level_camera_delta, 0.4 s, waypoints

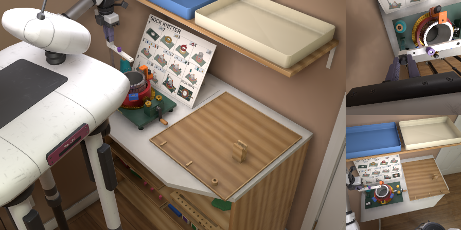R -293 896 1542, -2 100 1, 68 1 -73, 20. Base. Camera 1179, -1 66 75, 100 2 0

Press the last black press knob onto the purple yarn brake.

R500505500500500500515
